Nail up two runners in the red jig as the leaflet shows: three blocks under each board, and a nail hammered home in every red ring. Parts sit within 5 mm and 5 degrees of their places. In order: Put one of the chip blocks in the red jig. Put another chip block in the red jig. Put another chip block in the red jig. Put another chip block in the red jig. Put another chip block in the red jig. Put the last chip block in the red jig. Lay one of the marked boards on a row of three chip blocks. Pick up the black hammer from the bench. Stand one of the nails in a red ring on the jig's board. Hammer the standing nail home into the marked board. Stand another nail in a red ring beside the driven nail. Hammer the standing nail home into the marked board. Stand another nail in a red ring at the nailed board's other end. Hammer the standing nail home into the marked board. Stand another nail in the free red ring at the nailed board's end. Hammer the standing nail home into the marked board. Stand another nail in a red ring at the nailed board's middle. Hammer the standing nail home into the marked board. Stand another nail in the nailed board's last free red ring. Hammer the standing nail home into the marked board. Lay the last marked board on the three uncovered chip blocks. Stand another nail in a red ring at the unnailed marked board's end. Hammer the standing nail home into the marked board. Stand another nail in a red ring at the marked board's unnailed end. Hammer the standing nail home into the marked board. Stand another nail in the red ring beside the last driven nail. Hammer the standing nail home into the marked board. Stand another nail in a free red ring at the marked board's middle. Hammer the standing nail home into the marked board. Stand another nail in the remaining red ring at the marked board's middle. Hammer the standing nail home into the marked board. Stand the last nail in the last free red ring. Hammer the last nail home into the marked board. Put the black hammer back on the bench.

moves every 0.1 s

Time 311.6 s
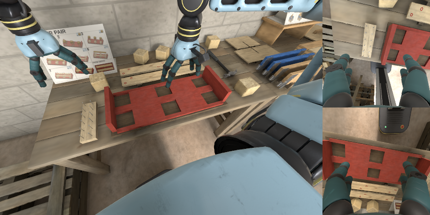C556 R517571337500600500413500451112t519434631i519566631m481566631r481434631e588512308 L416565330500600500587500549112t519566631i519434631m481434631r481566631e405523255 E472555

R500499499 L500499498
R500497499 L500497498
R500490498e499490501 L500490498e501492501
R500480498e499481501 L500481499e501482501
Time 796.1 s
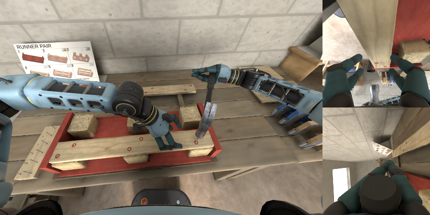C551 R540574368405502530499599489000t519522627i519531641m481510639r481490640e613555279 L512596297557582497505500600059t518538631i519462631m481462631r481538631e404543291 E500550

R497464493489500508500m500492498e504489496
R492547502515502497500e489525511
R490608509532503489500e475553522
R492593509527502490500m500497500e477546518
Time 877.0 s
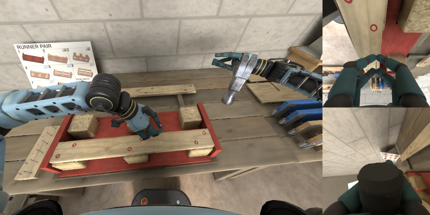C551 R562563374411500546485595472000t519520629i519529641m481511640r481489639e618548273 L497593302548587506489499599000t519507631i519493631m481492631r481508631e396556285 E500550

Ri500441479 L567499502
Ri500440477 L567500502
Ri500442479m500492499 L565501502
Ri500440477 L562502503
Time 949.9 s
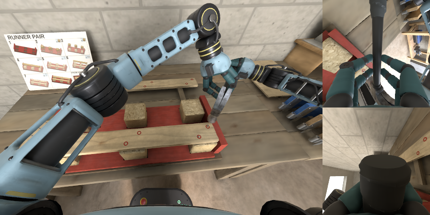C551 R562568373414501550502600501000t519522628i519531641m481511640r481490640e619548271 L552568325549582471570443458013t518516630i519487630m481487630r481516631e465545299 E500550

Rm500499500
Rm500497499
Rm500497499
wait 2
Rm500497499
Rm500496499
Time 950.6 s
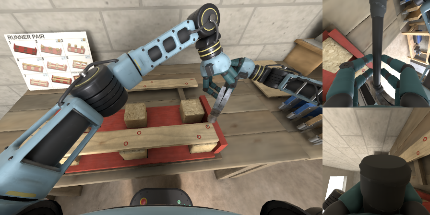C551 R562568373414501550502600501000t519522628i519531641m481509639r481490640e619548271 L552568325549582471570443458013t518516630i519487630m481487630r481516631e465545299 E500550

Rm500496499
Rm500496499
Rm500496499
hold
Rm500496500
hold
Rm500498500
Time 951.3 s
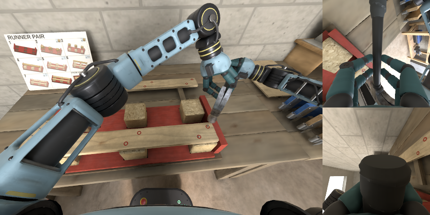C551 R562568373414501550502600501000t519522628i519531641m481510640r481490640e619548271 L552568325549582471570443458013t518516630i519487630m481487630r481516631e465545299 E500550

Rm500499500
Rm500499500
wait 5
Lt500487495i500525486m500525486r500473486
Rm500495499 Lt500497499i500506498m500506498r500493498
Lt500501500i500498500m500498500r500502500
Lt500504500i500497500m500497500r500504500
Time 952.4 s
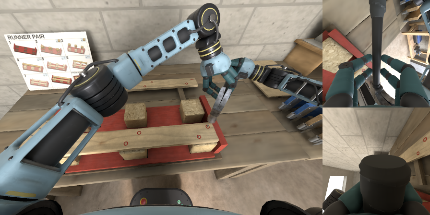C551 R562568373414501550502600501000t519522628i519531641m481513640r481490640e619548271 L552568325549582471570443458016t518517630i519485631m481484631r481517631e465545299 E500550

Rm500493498 Lt500507501i500492500m500492500r500508500
Rm500492498 Lt500509501i500488500m500488500r500510500
Lm500490500
hold
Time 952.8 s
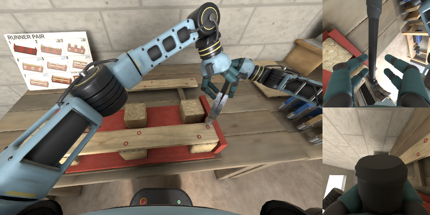C551 R562568373414500550502600504000t519522628i519531641m481512640r481490640e619548271 L552568325549582471570443458037t518526631i519473631m481473631r481527631e465545299 E500550

Rm500494499 Lt500502500
R499498499496500501500m500493499
L496497500
Rm500490498 L488488505
L480477509500499500500t500509500i500492500m500491500r500509500
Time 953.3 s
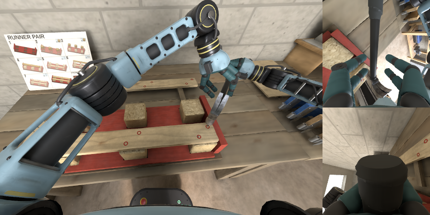C551 R562568373414500550502600504000t519522628i519531641m481513640r481490640e618548271 L550566327549582471570443458040t518528631i519471631m481472631r481528631e464544299 E500550

Rm500489498 L475470510499497500500t500510500i500491500m500490500r500510500
Rm500489498 L476472507497494501500i500492500
Rm500488497 L480484500494489501500
R499498498m500488497 L486497494492484502500
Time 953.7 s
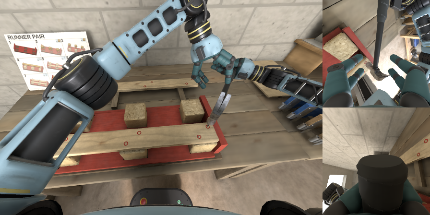C551 R562568373414500550502600504000t519522628i519531641m481511640r481490640e619548271 L543558329551581472574442467058t518537631i519463631m481463631r481537631e459540300 E500550

L489506490490481502500
Rm500490497 L489509489489480502500
Rm500490497 L489510487489480502500
Rm500489497 L489510488489480502500
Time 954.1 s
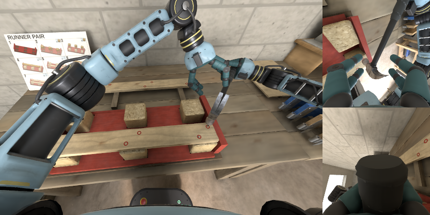C551 R562568373414500550502600504000t519522628i519531641m481508639r481490640e619548271 L540561326556579475581441494059t518537631i519462631m481462631r481537631e449546302 E500550

Rm500489497 L490510488489480502500
L490510489490481502500
L490509489490481503500
Rm500491498 L490509489490481503500
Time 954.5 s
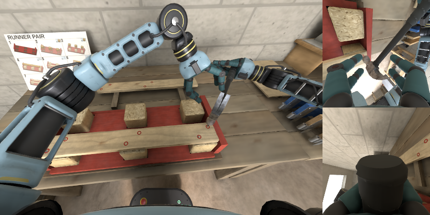C551 R562568373414500550502600504000t519522628i519531641m481507638r481490640e619548271 L537565322559578480580444521059t518537631i519462631m481462631r481537631e440550303 E500550

Rm500492498 L490509488489480502500
L490509488489480502500
Rm500493499 L490509488489480502500
Rm500495499 L490509489490481502500
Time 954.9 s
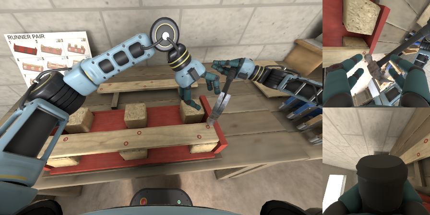C551 R562568373414500550502600505000t519522628i519531641m481510640r481490640e619549271 L534568319562577485573450547059t518537631i519462631m481462631r481537631e433552302 E500550

L490510489490481502500
Rm500493499 L490509489490481503500
Rm500492499 L490509488489480503500
L491509489489480502500
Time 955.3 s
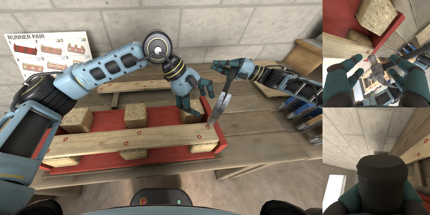C551 R563568373414500550502600504000t519522628i519531641m481515641r481490640e619549271 L532571316563577489562458566059t518537631i519462631m481462631r481537631e427553301 E500550

L491509489490480502500
Rm500490498 L491509489490481502500
Rm500489498 L490509488490480503500
L490509488489480503500
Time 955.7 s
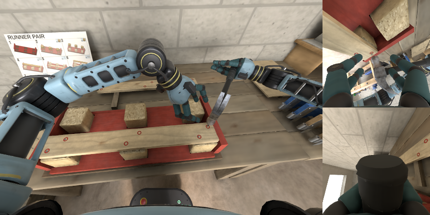C551 R563568373414500550502600505000t519522628i519531641m481514640r481490640e619549271 L528575312563578496542471586059t518537631i519462631m481462631r481537631e422553300 E500550

Rm500489498 L490509488489480502500
L491509489490481502500
Rm500488497 L491509489490481502500
L491509489490480503500
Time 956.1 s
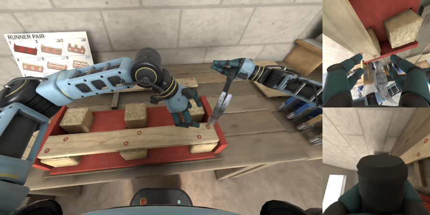C551 R563568373414500550502600504000t519522628i519531641m481512640r481490640e619549271 L526579309562579501520483596059t518537631i519462631m481462631r481537631e418553299 E500550

R499501498494500502500 L491509489490480503500
R499504498492500504500m500488497e498498503 L491509489490480503500
R500509497489500506500m500488497e497497505 L491509489489480502500
R500510497488500506500m500488497e498499504 L491508490490482502500
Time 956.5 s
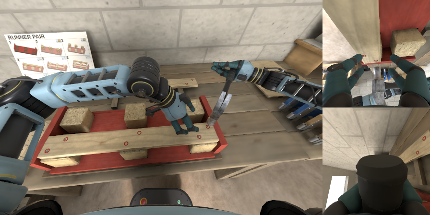C551 R563571373414499550498600500000t519522628i519531641m481508639r481490640e619549272 L523582305558581506496496600059t518537631i519462631m481462631r481537631e416552298 E500550

R500508498m500489497
R499503498m500490497 L497502496497495501500
hold
Rm500492498 L499500498500500500500
Rm500493499
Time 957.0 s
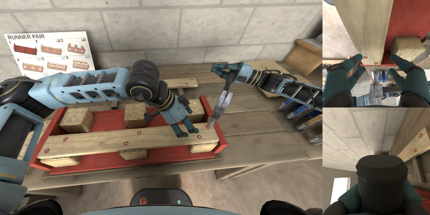C551 R563572372414499550497600496000t519522628i519531641m481507638r481490640e618549272 L522583304557582507488500599059t518537631i519462631m481462631r481537631e415552298 E500550

Rm500494499
hold
R499497499m500492498
Rm500491498
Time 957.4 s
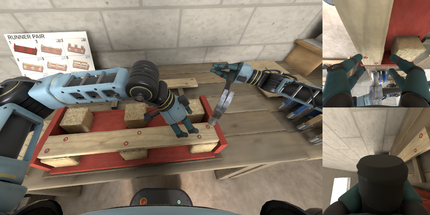C551 R563572372414499550497600496000t519522628i519531641m481513640r481490640e618549272 L522583304557582507489500599059t518537631i519462631m481462631r481537631e415552298 E500550

hold
hold
R484449498489494509500
R471419498488490513500e493475509
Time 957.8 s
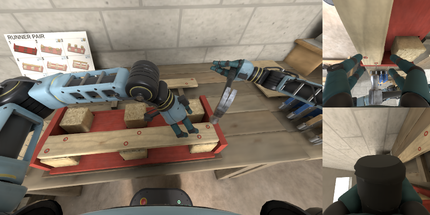C551 R561564372412496547492599494000t519522628i519531641m481515641r481490640e618548272 L522583304557582507489500599059t518537631i519462631m481462631r481537631e415552298 E500550

R468478505505491503500e486498521
R477577511527498488500m500489497e475537535
R489609512531502485500m500491497e476548531
R497565506517503492500
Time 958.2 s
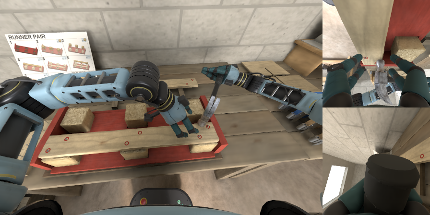C551 R554577376409493542499599515000t519522628i519531641m481505638r481490640e612554281 L522584304557582507489500599059t518537631i519462631m481462631r481537631e416552298 E500550

R502463494488500505500m500495498
R505385484465497516500m500502500e520450473
R503429489480498509500m500504501e511468486
R497536502511501494500t500535461m500499500
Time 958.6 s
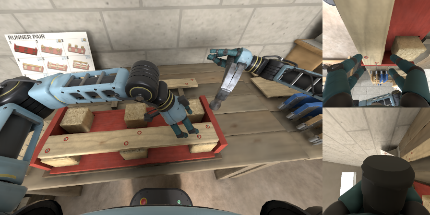C551 R555559374410492542490600498000t519522628i519531641m481508639r481489640e616545276 L522583304557582507489500599059t518537631i519462631m481462631r481537631e415552299 E500550

R494599511526503485500t500534463m500499500
R496577510521502489500m500501501
R501482498494500503500m500501501e503492496 Le500500501
R504391486468498515500m500501501e519452475
